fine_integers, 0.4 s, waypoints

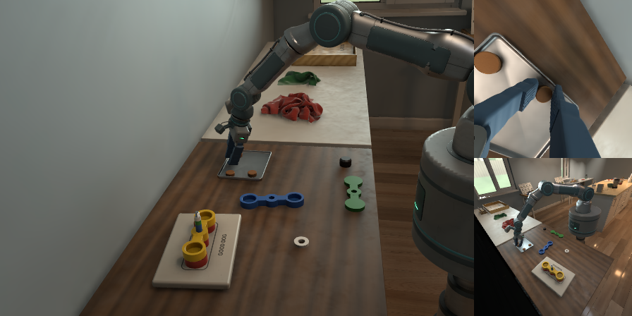R 777 -202 25, 32 -10 -94, 53 -81 26, 28. Base. Camera 233 1086 725, 33 -83 -45, -94 -35 -6
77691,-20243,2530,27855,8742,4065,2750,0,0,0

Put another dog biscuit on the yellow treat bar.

77035,-17388,6383,27110,11004,3808,2414,0,-4,-1
